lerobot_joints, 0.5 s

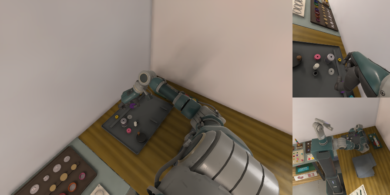R joints 12 48 -4 91 78 -77 -57, 491 -320 82, 1 0 -100, 53 85 1, 24, tips 17 19 107, 16 74 107, 6 43 74, -10 41 66, -21 39 60. Torso joints 763. Base. Head -46 48. Camera 108 -61 682, 47 -48 -75, -72 -70 0
{"j1.pos": 11.6, "j2.pos": 47.8, "j3.pos": -4.1, "j4.pos": 90.6, "j5.pos": 78.5, "j6.pos": -76.8, "j7.pos": -56.5, "grip.pos": 25, "thumb_x.pos": 16.5, "thumb_y.pos": 19.4, "thumb_z.pos": 106.6, "index_x.pos": 16.5, "index_y.pos": 74.2, "index_z.pos": 107.4, "middle_x.pos": 6.3, "middle_y.pos": 43.4, "middle_z.pos": 74.1, "ring_x.pos": -10.1, "ring_y.pos": 40.6, "ring_z.pos": 65.7, "little_x.pos": -21.2, "little_y.pos": 39.0, "little_z.pos": 59.6, "t1.pos": 762.7, "forward.pos": 0.0, "left.pos": 0.0, "turn_left.pos": 0.0, "pan.pos": -45.7, "tilt.pos": 48.0}

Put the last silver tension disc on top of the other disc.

{"j1.pos": 11.9, "j2.pos": 44.2, "j3.pos": -7.4, "j4.pos": 84.8, "j5.pos": 77.2, "j6.pos": -74.3, "j7.pos": -63.6, "grip.pos": 25, "thumb_x.pos": 16.6, "thumb_y.pos": 19.7, "thumb_z.pos": 105.8, "index_x.pos": 16.2, "index_y.pos": 74.7, "index_z.pos": 107.2, "middle_x.pos": 6.4, "middle_y.pos": 43.5, "middle_z.pos": 73.7, "ring_x.pos": -10.1, "ring_y.pos": 40.7, "ring_z.pos": 65.7, "little_x.pos": -20.9, "little_y.pos": 38.9, "little_z.pos": 59.6, "t1.pos": 762.7, "forward.pos": 0.1, "left.pos": -0.1, "turn_left.pos": 0.0, "pan.pos": -45.7, "tilt.pos": 48.0}
